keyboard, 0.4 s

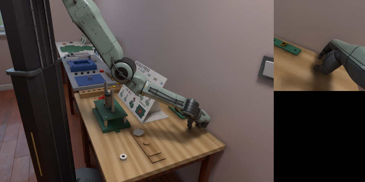R 339 612 919, -7 93 36, 91 -9 41, 17, tips 19 31 149, 20 81 150, 8 52 90, -13 49 80. Base. Camera 1397, 1 40 91, 100 -3 0

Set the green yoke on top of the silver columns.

> a9 w39 i2 e1 j2 z12 thumb 0 -3 0 index 0 5 0
